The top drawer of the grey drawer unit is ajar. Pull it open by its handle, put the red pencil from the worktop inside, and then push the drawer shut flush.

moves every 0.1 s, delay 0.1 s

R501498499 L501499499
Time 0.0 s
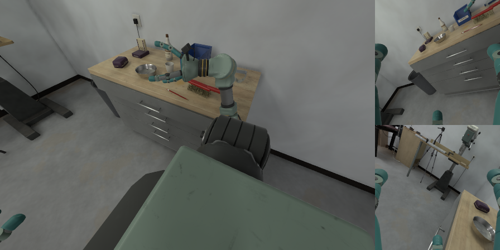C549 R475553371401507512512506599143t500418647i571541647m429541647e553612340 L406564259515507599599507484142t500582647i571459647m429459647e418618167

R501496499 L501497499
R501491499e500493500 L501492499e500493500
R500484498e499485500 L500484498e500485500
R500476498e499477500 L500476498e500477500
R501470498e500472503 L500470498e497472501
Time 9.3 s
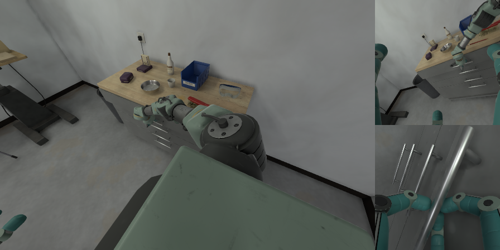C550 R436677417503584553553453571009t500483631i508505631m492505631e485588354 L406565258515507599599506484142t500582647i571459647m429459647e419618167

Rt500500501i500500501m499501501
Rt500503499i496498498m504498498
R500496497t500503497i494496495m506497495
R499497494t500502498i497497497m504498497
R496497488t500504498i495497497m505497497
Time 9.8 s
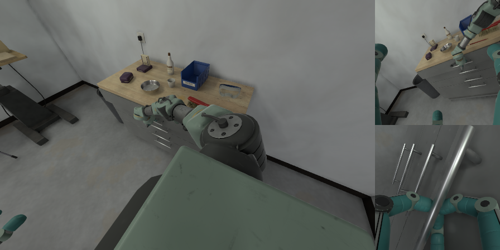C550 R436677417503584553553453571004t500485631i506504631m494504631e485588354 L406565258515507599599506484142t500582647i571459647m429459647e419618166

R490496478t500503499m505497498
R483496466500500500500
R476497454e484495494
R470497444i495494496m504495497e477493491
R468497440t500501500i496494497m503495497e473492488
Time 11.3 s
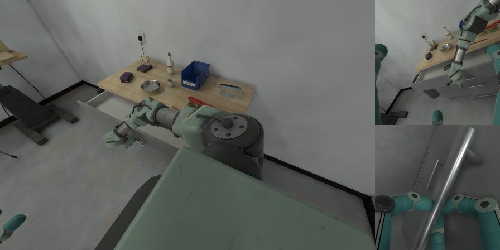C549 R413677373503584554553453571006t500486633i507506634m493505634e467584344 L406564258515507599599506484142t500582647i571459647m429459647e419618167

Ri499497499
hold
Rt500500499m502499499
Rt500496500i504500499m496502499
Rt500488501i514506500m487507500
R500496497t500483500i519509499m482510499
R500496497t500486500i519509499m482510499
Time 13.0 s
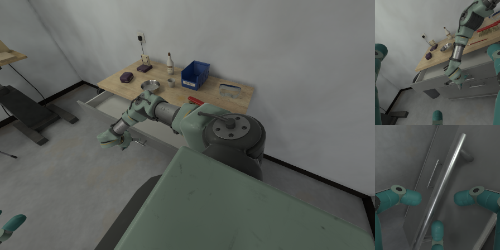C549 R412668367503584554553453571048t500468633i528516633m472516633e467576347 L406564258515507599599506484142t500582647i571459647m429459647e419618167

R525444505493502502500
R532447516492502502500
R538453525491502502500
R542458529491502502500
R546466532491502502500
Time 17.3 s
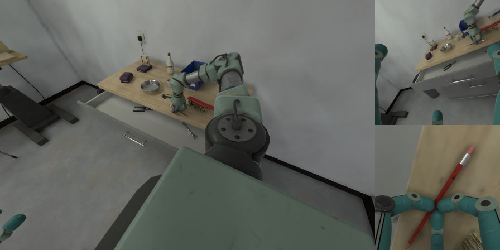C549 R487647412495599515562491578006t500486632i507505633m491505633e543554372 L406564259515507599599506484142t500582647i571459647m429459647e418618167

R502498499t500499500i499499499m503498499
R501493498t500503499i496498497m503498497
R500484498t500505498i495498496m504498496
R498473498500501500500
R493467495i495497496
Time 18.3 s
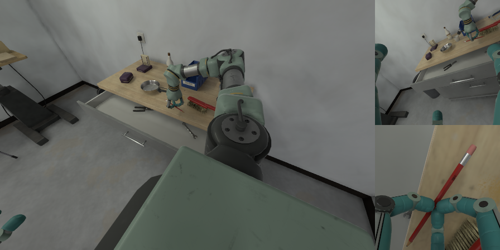C550 R481634409495599515565492576004t500487632i506504633m493504632e543550371 L406564258515507599599506484142t500582647i571459647m429459647e418618167

hold
hold
hold
hold
hold
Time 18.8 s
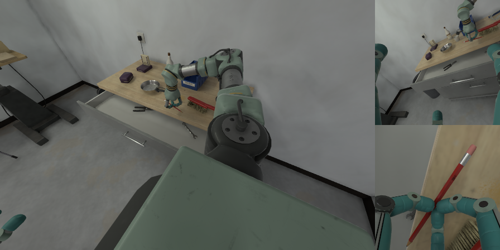C550 R479633409495599515566492575004t500487632i506504633m493504632e542550372 L406564258515507599599506484142t500582647i571459647m429459647e418618166

hold
R501497498
hold
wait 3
R495498496500501500500
R487498492500503501500
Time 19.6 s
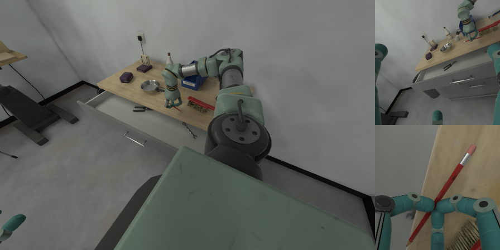C550 R480633409495599515566492575004t500487632i506504633m493504632e543550371 L406564258515507599599506484142t500582647i571459647m429459647e418618166

R473497486499506502500
R460497481498509502500e467499505
R449497477498511503500e457499505
R444499475498513503500
R447511476498513503500
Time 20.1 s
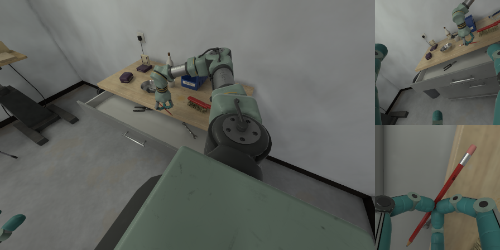C550 R464633402494599513574496567004t500487632i506504633m493504632e533550373 L406564258515507599599506484142t500582647i571459647m429459647e418618166

R454526478497512503500
R470543485498510503500
R484554492499507503500
R496561497499505502500
R500563498499503501500
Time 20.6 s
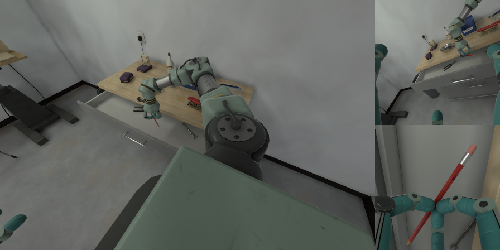C550 R448649395492599511584501554004t500487632i506504633m493504632e515558373 L406565258515507599599506484142t500582647i571459647m429459647e419618166

R501562499500502501500
R501559499
R501549499
R501537498
R501525499
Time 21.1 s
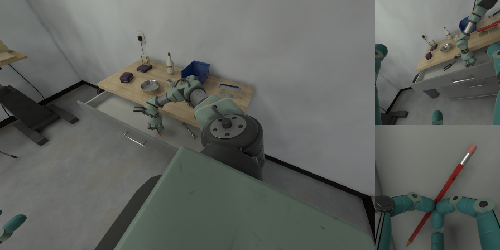C550 R448676395492599510586502552004t500487632i506504633m493504632e507574368 L406565258515507599599506484142t500582647i571459647m429459647e419618166

R501515499
R500507499
hold
hold
hold
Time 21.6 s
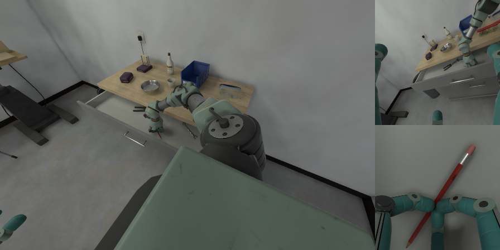C550 R448682395492599511586502552003t500487632i506504633m493504632e504580365 L406565258515507599599507484142t500582647i571459647m429459647e418618166

hold
Rt500502499i499499497m501499498
Rt500498500i505502499m495502500
Rt500496501i509505500m492504501
Rt500495501i509505500m492504501
hold
Ri503501500m497502500
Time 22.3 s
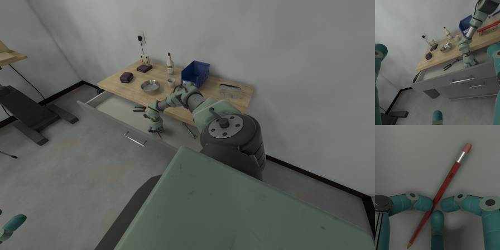C550 R448682395492599511586502552015t500483633i513508632m487507633e504580365 L406565258515507599599506484142t500582647i571459647m429459647e418618166

hold
hold
R501492499
R501483498
R500468497501499500500
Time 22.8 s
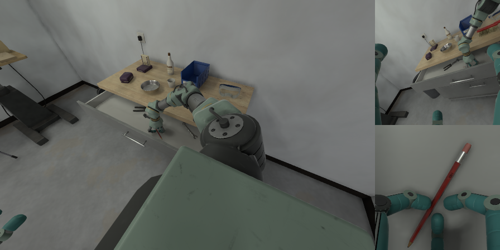C550 R448681395492599511586502552021t500482633i516509632m484509633e504580365 L406565258515507599599506484142t500582647i571459647m429459647e418618166

R499454496502498499500
R497442493503497499500
R495438489504496498500
R487441481506494497500e500463507
R477449472508492496500
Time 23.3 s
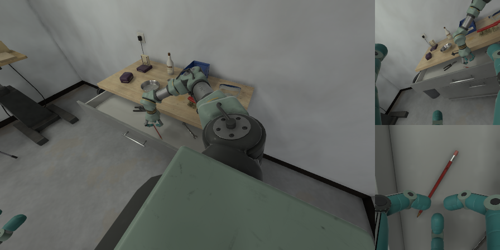C550 R447659393492599515583498555021t500482633i516509632m484509633e510566370 L406565258515507599599507484142t500582647i571459647m429459647e418618166

R465464463510490495500
R458479457511489494500
R454490453511488494500
R453496452511488494500
R453500452512488494500
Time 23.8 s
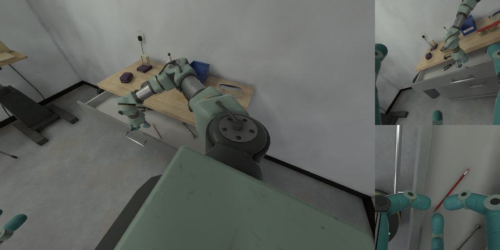C550 R430647376496596529573483567021t500482633i516509632m484509633e497558369 L406565259515507599599506484142t500582647i571459647m429459647e419618166

R454504453512488494500
R458517457511489494500
R465532464510490494500
R478548476507492496500
R489558488505494497500
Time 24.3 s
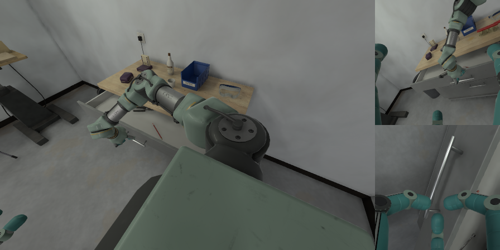C549 R411655358499590544558464573021t500482633i516509632m484509633e469562354 L406565258515507599599506484142t500582647i571459647m429459647e419618167

R498562497503497498500
R502560502503498499500
R507547510502498500500
R511531516
R513514522
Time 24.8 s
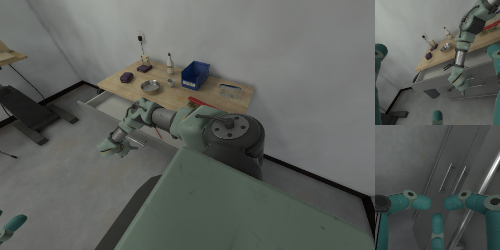C549 R410680359500587548553459574021t500482633i516509632m484509633e463582341 L407565258515507599599506484142t500582647i571459647m429459647e419618167

R514505523
R517499530
R523498539i500503501
R530499553i501504502
R534499560
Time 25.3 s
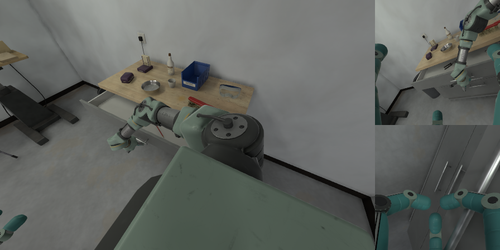C549 R417683370499587549553459574019t500481633i515504631m484506632e469584346 L406565259515507599599506484142t500582647i571459647m429459647e419618168

R535499561t500501500i502506503m501504501
R535499560i502507503m501504501
R533499557i502508503 L501499499
R532498555i501508502m500503500
R531498553i500508501
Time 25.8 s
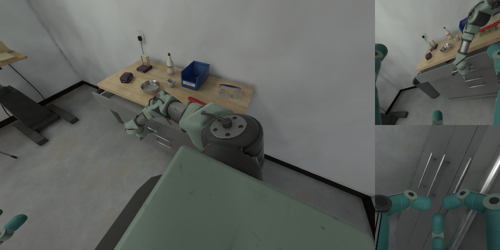C549 R429683394499587549553459575020t500482633i516507633m485510633e480583354 L406565258515507599599506484142t500582647i571459647m429459647e419618167

R529498550 L501498500
R525497542500501500500i500508501
R520497532m500499500
R515497522 L502499500
R511497515m500498500
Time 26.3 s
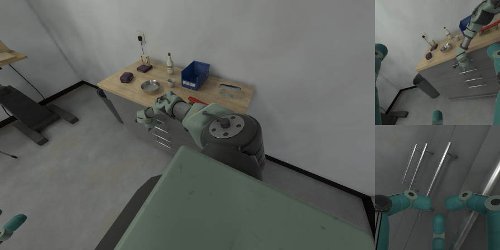C550 R439683412499587549552459575022t500482633i516511633m485511633e486586356 L406565258515507599599506484142t500582647i571459647m429459647e419618166

R506497507i501500500
Ri501500500
Ri501501501
Ri501501501
hold
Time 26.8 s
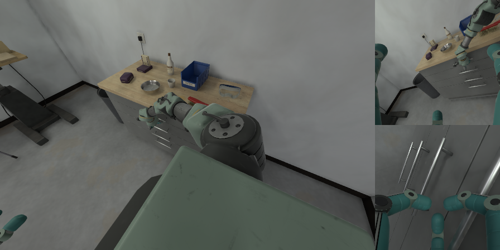C549 R441683415499587549552459574020t500482633i515509632m485509633e487587356 L406565258515507599599506484142t500582647i571459647m429459647e419618167

hold
hold
Ri501503502
hold
Ri502504502
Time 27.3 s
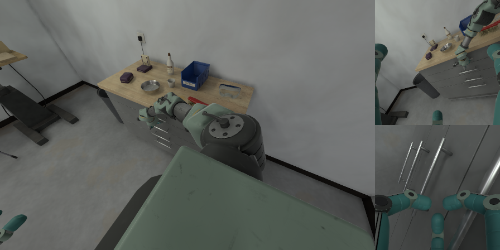C549 R441683415499587549553459574020t500482633i515508632m485509633e487587356 L406565258515507599599506484142t500582647i571459647m429459647e419618167

hold
hold
hold
Ri501504501
Rt500499500i503505501m499500500
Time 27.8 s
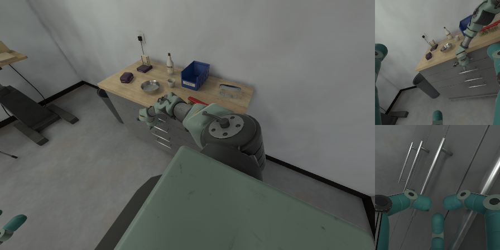C549 R441683415499587549553459574020t500482633i515508633m485509633e487587356 L406565258515507599599506484142t500582647i571459647m429459647e419618167

R501496498t500490500i511510501m492504500
R499493494t500487501i516513500m489506500
R494487485i516513500
R489481476t500495500i513511500
R483477464i504503500
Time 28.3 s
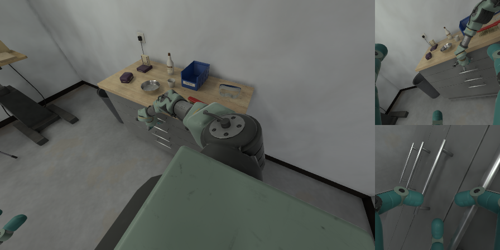C550 R439681412499587549553459574047t500470634i529519633m475514633e487584357 L406565258515507599599506484142t500582647i571459647m429459647e419618166

R479473458t500500499i497496500
R478472457i494494500
R480474461
R485480470i497497500
R490486478
